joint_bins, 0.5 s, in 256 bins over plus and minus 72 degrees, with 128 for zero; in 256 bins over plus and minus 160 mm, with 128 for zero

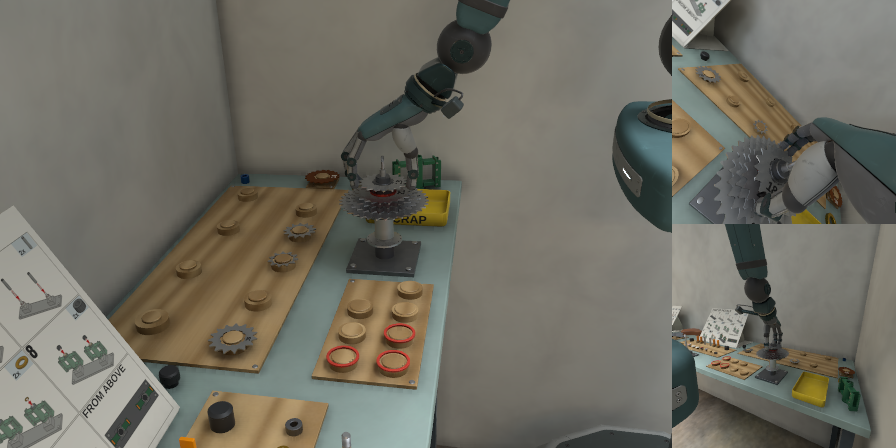R joints 2 18 139 -17 -3, 491 1 137, 3 -3 -100, 100 1 3, 72, tips 15 3 125, 24 90 125, 6 91 125. Torso joints 630. Base. Camera 329 951 533, 22 -87 -44, -97 -22 -5

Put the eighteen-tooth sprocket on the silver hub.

128 130 128 126 126 152 128 126 128 128 129 128 128 129 128 128 128 128 128
